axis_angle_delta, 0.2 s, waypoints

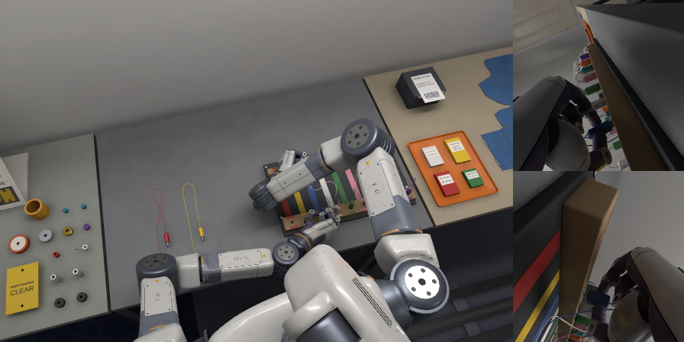R 525 -266 855, -8 -92 -39, 100 -9 0, 2, tips 15 35 105, 18 59 108, 7 45 63, -10 43 56, -22 42 51. L 373 -244 855, 85 -41 -33, 42 91 -3, 1, tips 17 -35 106, 18 -57 108, 7 -45 62, -10 -43 56, -22 -42 51. Base. Camera 44 86 1936, 43 -16 -89, -34 -94 0

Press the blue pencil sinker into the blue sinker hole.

right position: 0.1 -0.1 -1.6; rotation: 0.15 0.92 0.37 0.9; gripper: 0.0; thumb: 0.6 2.4 -1.6; index: 0.6 -2.5 -1.9; middle: 0.0 0.0 0.0; ring: 0.0 0.0 0.1; little: 0.0 0.0 0.1
left position: 0.1 0.0 -1.0; rotation: 0.46 0.89 -0.01 0.5; gripper: 0.0; thumb: 0.4 -2.4 -1.7; index: 0.6 2.3 -1.9; middle: 0.0 0.0 0.1; ring: 0.0 0.0 -0.1; little: 0.1 0.0 0.0
base: 0.0 0.0 0.0
